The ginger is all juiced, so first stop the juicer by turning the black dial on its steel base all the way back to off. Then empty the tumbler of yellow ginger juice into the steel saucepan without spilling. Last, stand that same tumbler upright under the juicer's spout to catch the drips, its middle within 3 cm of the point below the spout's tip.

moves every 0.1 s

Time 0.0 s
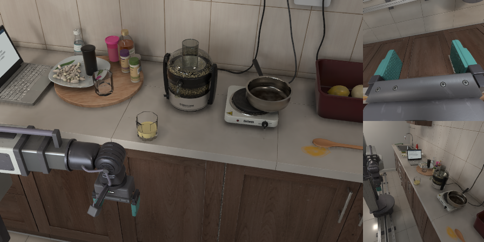C539 R455728427500600500402500521094e430679430

hold
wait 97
R501500513502498497460
R503500527503495493460
R505499542504492489460
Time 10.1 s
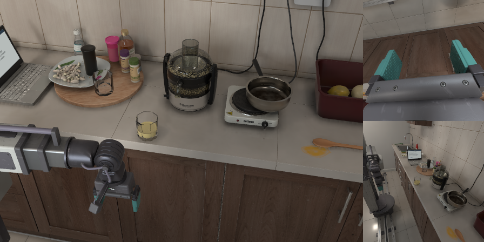C539 R456728432505600502402504517094e429679433

R507497551505491486500
R508495557506490484460
R508493558505490483460
R508492557504490483460
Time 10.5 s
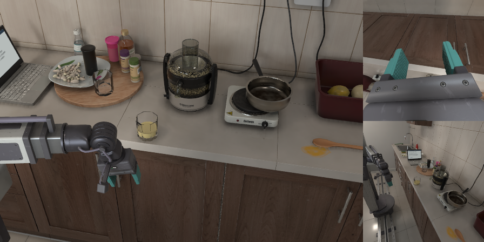C539 R459726454525596510403524505062e422679448

R507490557503490483468
R506489557502490483500
R504487556501489482500
R503486556500489482500
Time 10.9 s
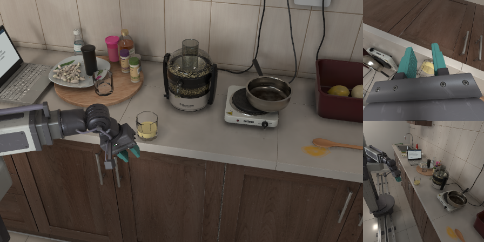C539 R462722478545588517412547492030e416679463

R501486556498489483500
R500486557497489484500
R499485557497488484500
R497485556496488484500
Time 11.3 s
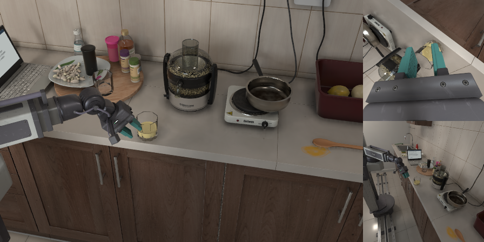C539 R462716501561576522428565476030e410679479

R496485556495488484500
R494485556494488485500
R492486555493488486500
R491487555492488486500
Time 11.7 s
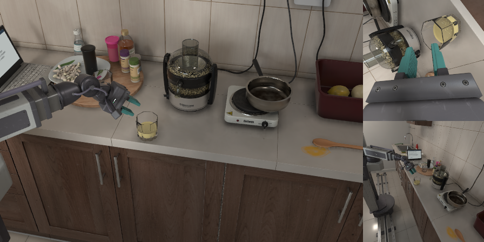C539 R460710524572564526448575459030e405679495

R489487556492488486500
R488488556492488487500
R486489555491487488500
R485490555490487488500
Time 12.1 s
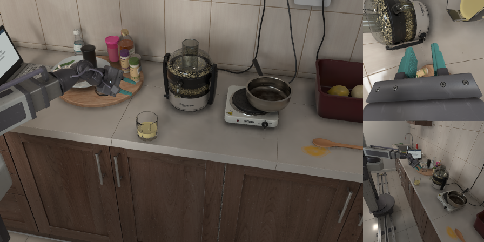C539 R455705547578554531470576442030e400679513

R484490554490487488500
R483491553490487489500
R481492553490487490500
R480493553490487490500
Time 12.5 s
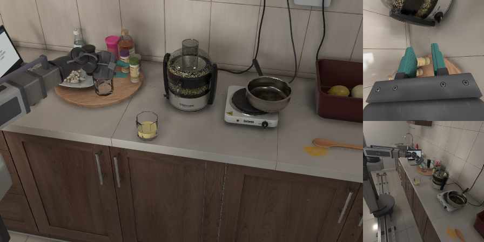C539 R448702569580547538494569428030e395679530

R480494549490488491500
R487497532494492494500
R495499512498497498500
hold
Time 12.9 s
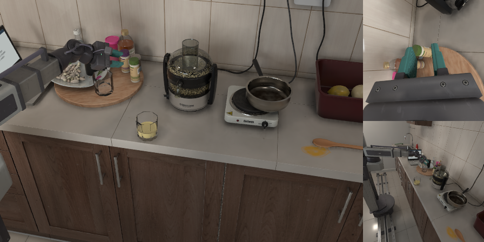C539 R442700583579544543508561422030e392679540

hold
hold
hold
hold
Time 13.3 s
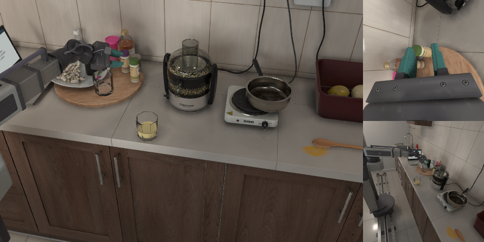C539 R442700583579544543508562422030e392679540

hold
B500493500
B500479500
B500464500
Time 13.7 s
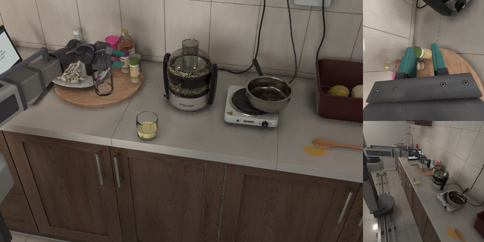C539 R445700582579544543508562422030e395679539

B500453500
B500447500
B500449501
B500457501
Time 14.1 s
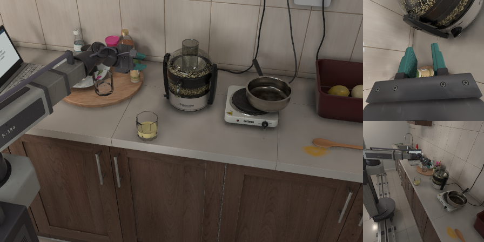C539 R467700578579544543508562422030e416679535

B500471500
R498499500 B500487500
hold
hold
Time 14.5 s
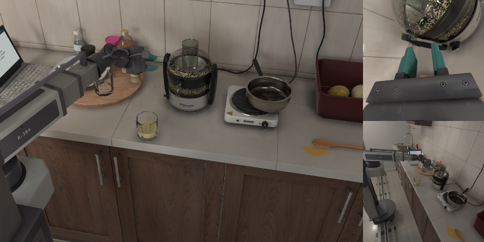C539 R475700576579544543508562422030e424679533

hold
hold
hold
hold
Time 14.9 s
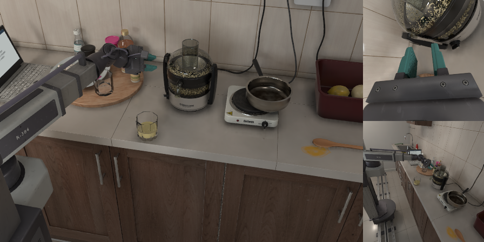C539 R474700576579544543508562422030e424679533

hold
hold
hold
hold
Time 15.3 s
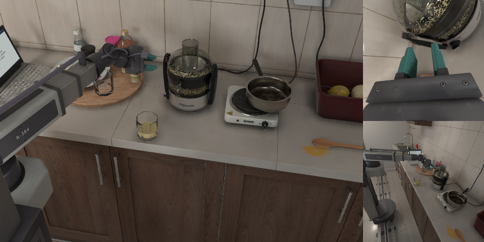C539 R474700576579544543508562422030e424679533

hold
hold
hold
hold
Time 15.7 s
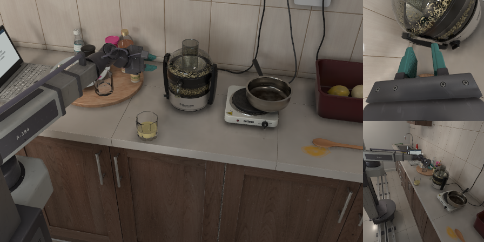C539 R474700576579544543508562422030e424679533

hold
hold
hold
hold
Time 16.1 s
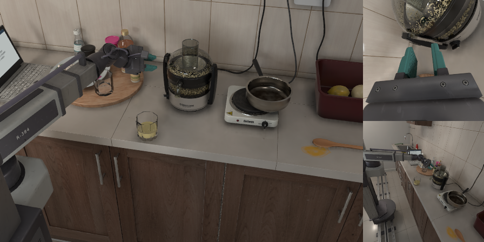C539 R474700576579544543508562422030e424679533

hold
hold
hold
hold
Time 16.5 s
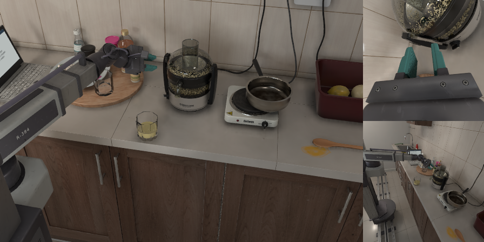C539 R474700576579544543508562422030e424679533

hold
hold
hold
hold
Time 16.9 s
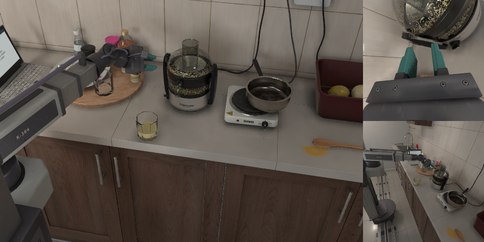C539 R474700576579544543508562422030e424679533

hold
hold
hold
hold
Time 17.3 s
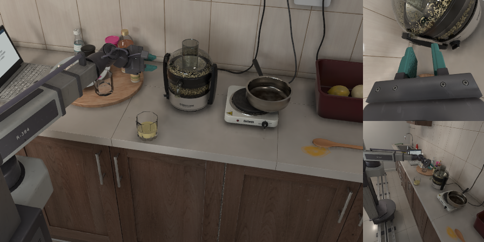C539 R474700576579544543508562422030e424679533

hold
hold
hold
hold
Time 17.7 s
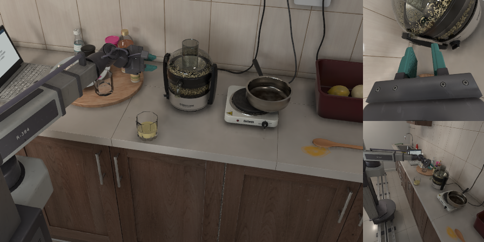C539 R474700576579544543508562422030e424679533

R500502500
R500506500e500506500
R500513500e500513500
R500520500e500519500
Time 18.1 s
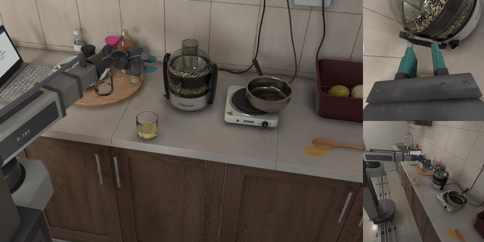C539 R474703576579544543508562422030e424681533

R500526500e501523500
R500530500e502523501
R500529500e501523501
R500527500e500523500
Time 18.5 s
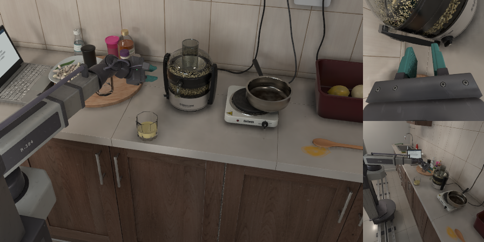C539 R474713576578545543507561421030e424691533

R500526500e500523500
R500527500e500523500
R500526500e500523500
R500525500e500523500
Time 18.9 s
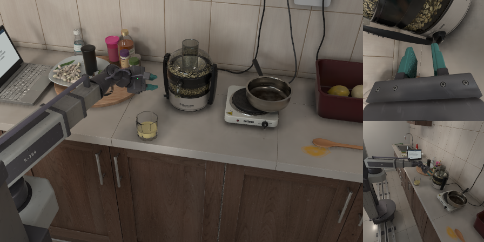C539 R474723576578546543507561421030e424701533

R500526500e500523500
R500527500e500523500
R500524500e500523500
R500518500e499521499
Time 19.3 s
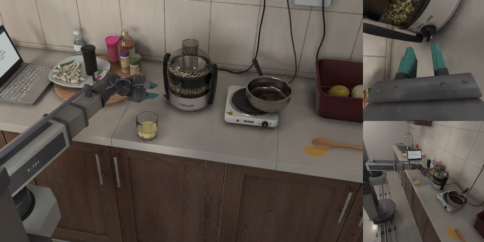C539 R474733576578545543508561421030e424711533

R500510500e499512500
hold
R500499500
hold
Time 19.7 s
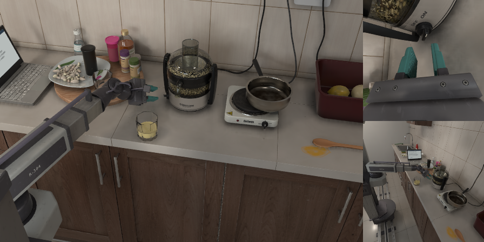C539 R474736576579544543508562422030e424714533

hold
hold
hold
hold
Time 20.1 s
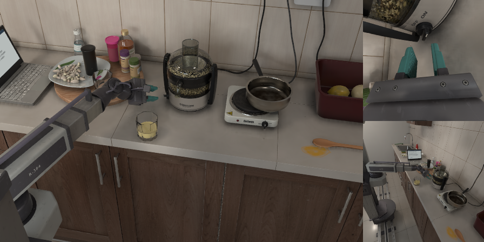C539 R474736576579544543509562422030e424714533

hold
hold
hold
hold
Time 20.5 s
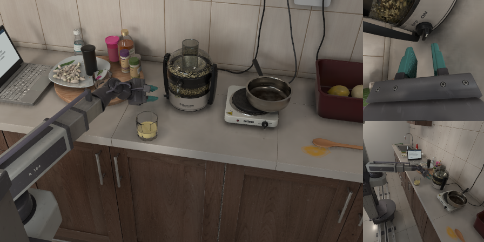C539 R474736576579544543509562422030e424714533

hold
hold
hold
hold
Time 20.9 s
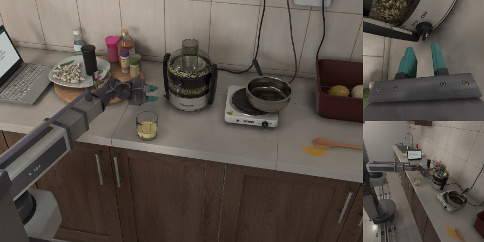C539 R474736576579544543509562422030e424714533

hold
hold
hold
hold
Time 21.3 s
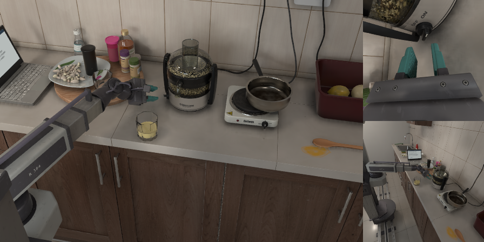C539 R474736576579544543509562422030e424714533

hold
hold
hold
hold
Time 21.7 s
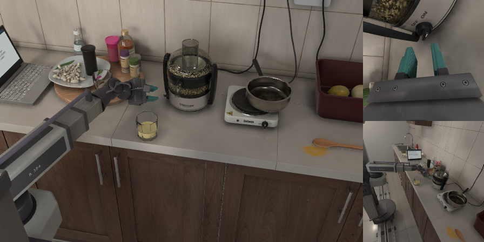C539 R474736576579544543509562422030e424714533

hold
hold
hold
hold
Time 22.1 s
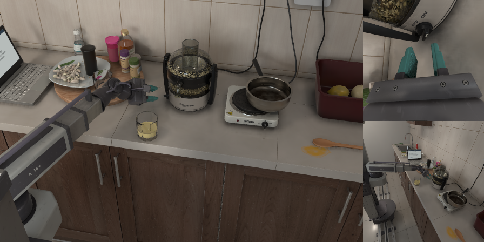C539 R474736576579544543509562422030e424714533

hold
hold
hold
hold
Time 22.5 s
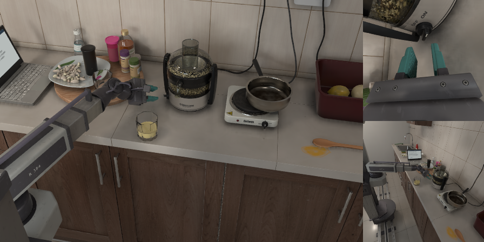C539 R474736576579544543509562422030e424714533

hold
R504504502500497503500
R509508503499495506500
R514508503499496506500
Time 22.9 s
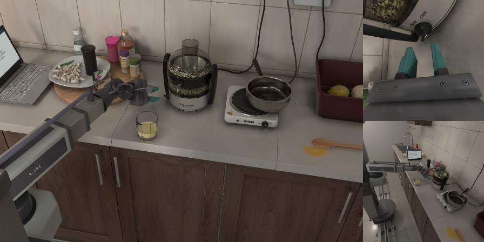C539 R476737577576547546509562422030e427714533

R515505502500497504500
R512502501
R509500501
R505500501
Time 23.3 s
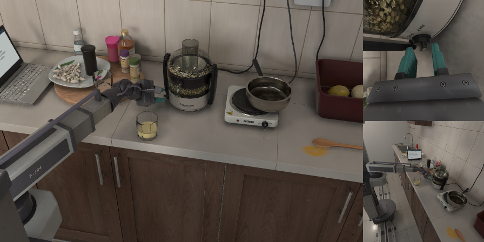C539 R481739578573550548509562422030e433714533

hold
hold
R499500500500500500470
hold
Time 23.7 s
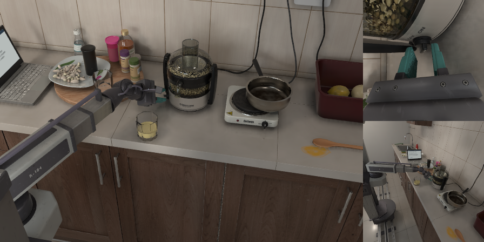C539 R482739578573550548509562422030e433714533

R500500500
hold
hold
hold
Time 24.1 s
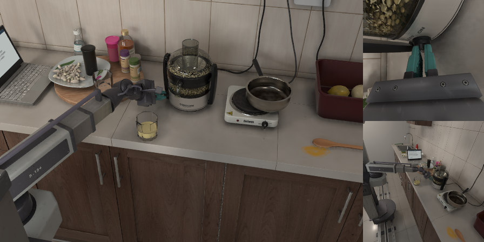C539 R482738577573550547509562422008e433714533

hold
hold
hold
hold
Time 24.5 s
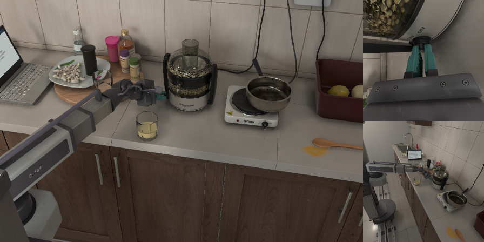C539 R482738577573550547509562422008e433714533

R501500501494502496500
R501500501488504493500
R501500500485504492500
R501500500485502493500
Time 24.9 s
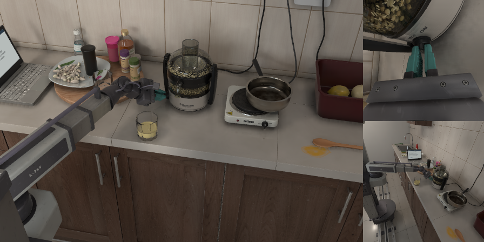C539 R482739577578550538509550414009e431714537

R501500500485502494500
R501500500484502494500
R501500500484501494500
R501499500484501495500
